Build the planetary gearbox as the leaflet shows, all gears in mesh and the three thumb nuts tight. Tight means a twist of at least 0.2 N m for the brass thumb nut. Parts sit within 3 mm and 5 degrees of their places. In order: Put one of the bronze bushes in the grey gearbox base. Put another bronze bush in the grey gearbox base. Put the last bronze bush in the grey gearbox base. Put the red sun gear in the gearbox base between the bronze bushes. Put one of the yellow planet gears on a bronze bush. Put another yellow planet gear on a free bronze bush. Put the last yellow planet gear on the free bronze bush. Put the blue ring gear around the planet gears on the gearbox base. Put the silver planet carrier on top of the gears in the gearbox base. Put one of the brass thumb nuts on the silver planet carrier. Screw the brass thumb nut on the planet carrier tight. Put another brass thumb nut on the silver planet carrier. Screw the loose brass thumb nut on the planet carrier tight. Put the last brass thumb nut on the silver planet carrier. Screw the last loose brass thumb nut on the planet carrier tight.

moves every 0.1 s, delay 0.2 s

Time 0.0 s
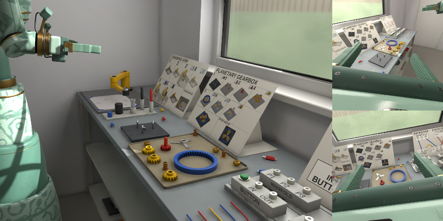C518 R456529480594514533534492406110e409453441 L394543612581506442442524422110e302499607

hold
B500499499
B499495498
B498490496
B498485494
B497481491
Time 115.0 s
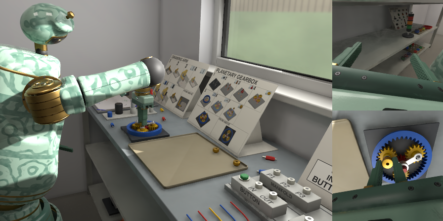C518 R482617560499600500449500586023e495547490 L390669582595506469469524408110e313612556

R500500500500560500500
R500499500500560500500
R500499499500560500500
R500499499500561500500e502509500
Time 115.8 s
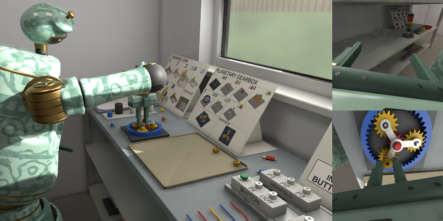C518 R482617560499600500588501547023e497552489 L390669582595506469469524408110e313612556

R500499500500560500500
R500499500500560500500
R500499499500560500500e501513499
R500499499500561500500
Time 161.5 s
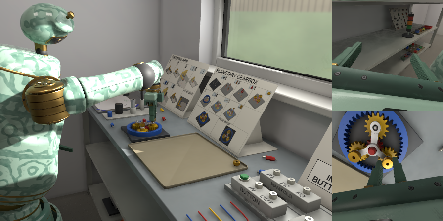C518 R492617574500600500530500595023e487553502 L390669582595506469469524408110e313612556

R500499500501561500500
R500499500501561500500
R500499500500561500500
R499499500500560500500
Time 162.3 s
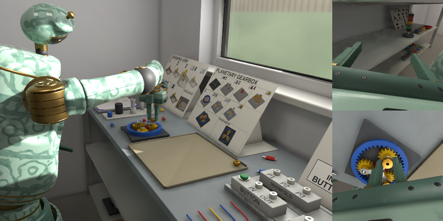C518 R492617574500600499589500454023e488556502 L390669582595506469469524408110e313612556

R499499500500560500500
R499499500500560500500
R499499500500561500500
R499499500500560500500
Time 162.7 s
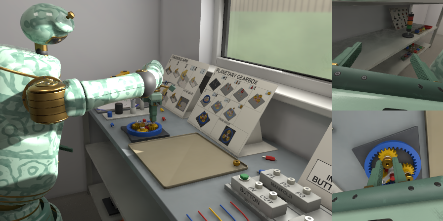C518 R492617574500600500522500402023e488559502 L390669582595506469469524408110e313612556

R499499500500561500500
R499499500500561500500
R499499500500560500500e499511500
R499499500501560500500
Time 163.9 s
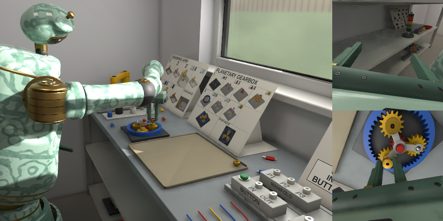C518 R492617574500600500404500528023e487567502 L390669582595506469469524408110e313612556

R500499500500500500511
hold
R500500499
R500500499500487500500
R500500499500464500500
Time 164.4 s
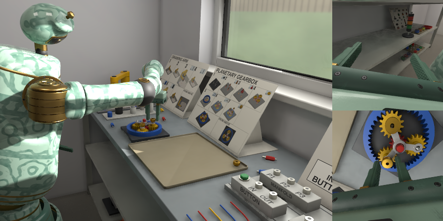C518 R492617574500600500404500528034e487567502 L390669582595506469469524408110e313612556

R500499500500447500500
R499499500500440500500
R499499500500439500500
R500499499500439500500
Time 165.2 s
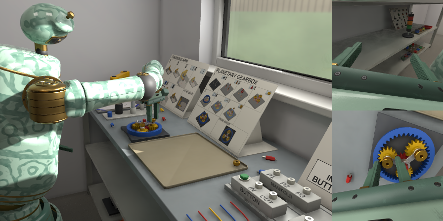C518 R492617574500600500449500414034e488561501 L390669582595506469469524408110e313612556

R500499499500439500500
R500499500500440500500e499497501
R500499500500439500500
R500500500500439500500
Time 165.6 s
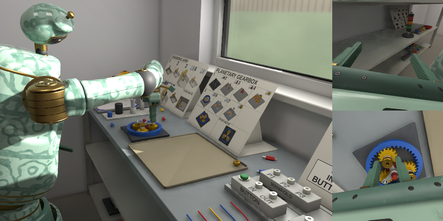C518 R492617574500600500533500405034e488558502 L390669582595506469469524408110e313612556

R500500500500439500500
R500499500500440500500
R500499500500440500500
R499499499500439500500
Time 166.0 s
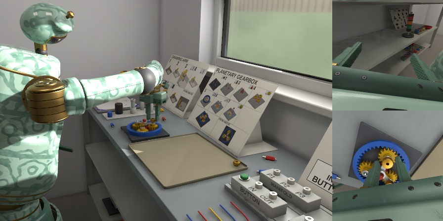C518 R492617574500600500594500465034e488556502 L390669582595506469469524408110e313612556

R500499500500439500500
R500499500500440500500
R500499500500440500500
R499499499500439500500
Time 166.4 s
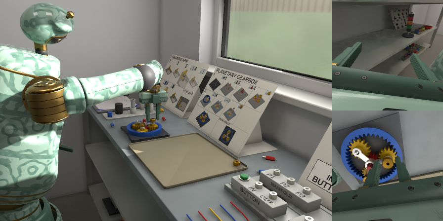C518 R492617574500600500592500539034e487554502 L390669582595506469469524408110e313612556

R499499499500439500500
R500500500500439500500
R500500500500453500500
R500499500500476500500
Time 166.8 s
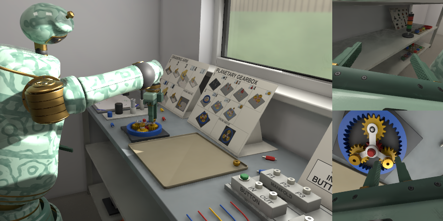C518 R492617574500600500518500598034e487552502 L390669582595506469469524408110e313612556

hold
hold
hold
R499500499500501500467
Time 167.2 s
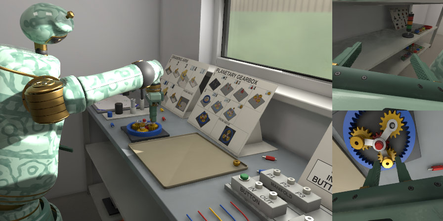C518 R493617574500600500475500597034e487552502 L390669582595506469469524408110e313612556

hold
R500500500500500500500
hold
R500500500500513500500e501504500
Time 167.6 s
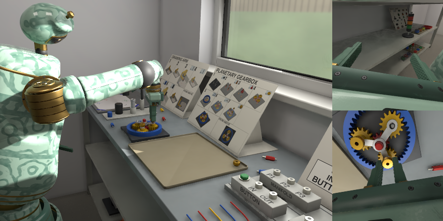C518 R492617574500600500476500597023e487552502 L390669582595506469469524408110e313612556

R500500500500536500500
R500500500500554500500
R500500500500560500500
R500500500500560500500
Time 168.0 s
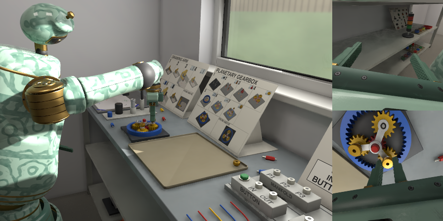C518 R492617574500600500509500600023e487553502 L390669582595506469469524408110e313612556

R500499500500560500500
R500499500500560500500
R500499499500561500500
R500499499500561500500e502507498
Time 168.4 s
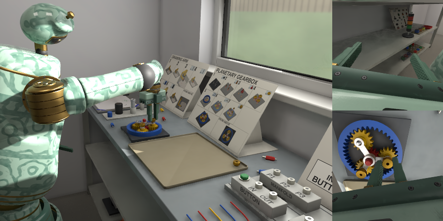C518 R492617574500600500582500558023e487554502 L390669582595506469469524408110e313612556

R500499499500560500500
R499499500501560500500
R499499500501561500500
R499499499500561500500
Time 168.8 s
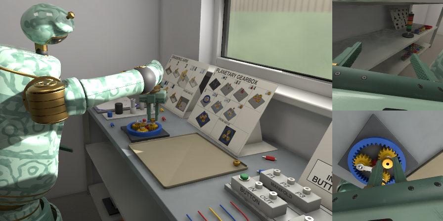C518 R492617574500600499597500475023e488556502 L390669582595506469469523408110e313612556

R499499499500560500500
R499499499500560500500
R499499499500560500500
R499499500500561501500
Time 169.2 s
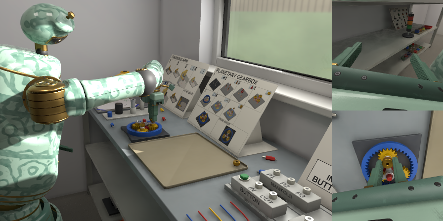C518 R493617574500600500543500410023e488558502 L390669582595506469469523408110e313612556

R499499500500561501500
R499499500500560500500e499510500
R499499500500560500500
R499499500500560500500
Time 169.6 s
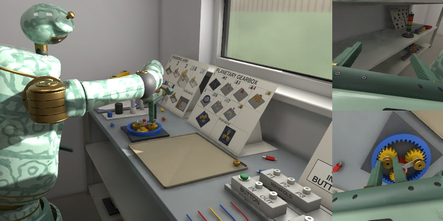C518 R493617574500600500457499410023e488560502 L390669582595506469469524408110e313612556

R499499500501560500500
R499499500501561500500
R499499500500561500500
R499499500500548500500
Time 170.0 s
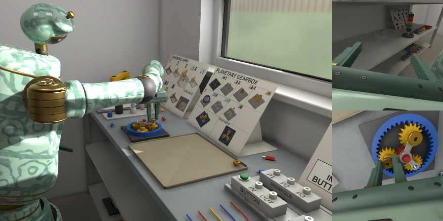C518 R492617574500600500403500474023e488564502 L390669582595506469469524408110e313612556

R500499500500524500500
hold
hold
R500499500501500500515
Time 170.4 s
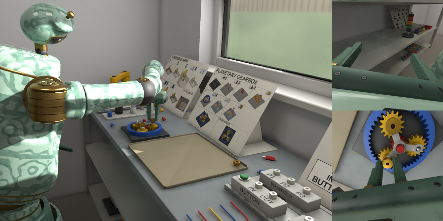C518 R492617574500600499404500528023e487566502 L390669582595506469469524408110e313612556

R500499500501500500511
hold
hold
R499500499500496500500
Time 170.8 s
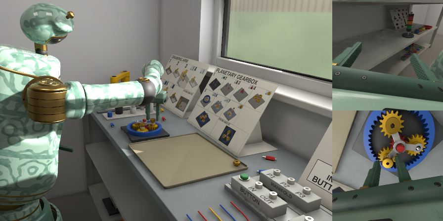C518 R492617574500600500404500528034e488566502 L390669582595506469469524408110e313612556

R499500499500476500500
R500499500500454500500
R500499500500442500500
R500499500500439500500
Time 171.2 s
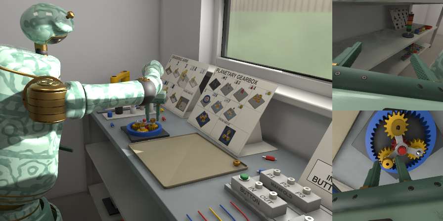C518 R492617574500600500400500506034e488566501 L390669582595506469469524408110e313612556

R500499500500439500500
R500499500500439500500
R499499500500440500500
R499499499500440500500e500496500
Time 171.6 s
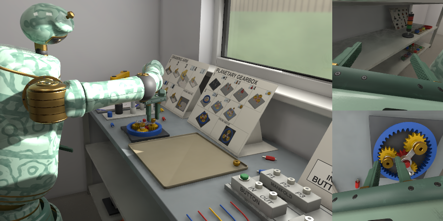C518 R493617574499600500424499435034e488562502 L390669582595506469469524408110e313612556

R500499500500440500500
R500500500500440500500
R500500500500439500500
R500499499501439500500
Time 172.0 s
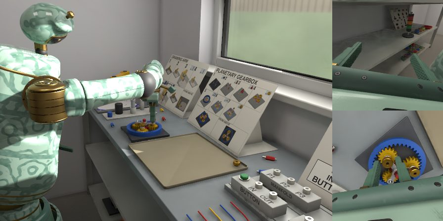C518 R492617574499600499511500401034e488560502 L390669582595506469469524408110e313612556

R500499499501440500500
R500499500500440500500
R499499500500439500500
R499499500500439500500
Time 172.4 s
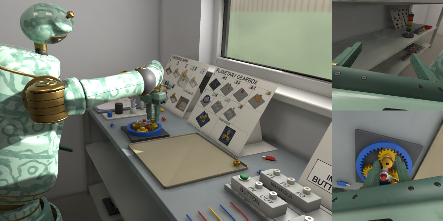C518 R493617574499600500584500445034e488557502 L390669582595506469469524408110e313612556

R500499499500440500500
R500499500500440500500
R500499500500440500500
R500500500500439500500
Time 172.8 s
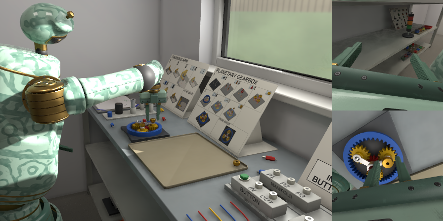C518 R492617574500600500596501529034e487554502 L390669582595506469469524408110e313612556

R500500500500439500500e500500500
R499499500500439500500
R499499500500440500500
R500499499500444500500
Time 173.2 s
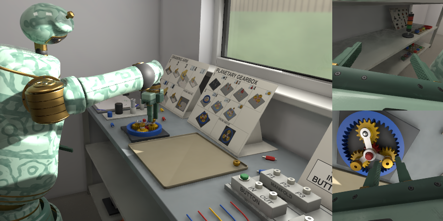C518 R492617574500600500549500587034e487553502 L390669582595506469469524408110e313612556

R500499499500464500500
R500500500500486500500
R499500500
hold
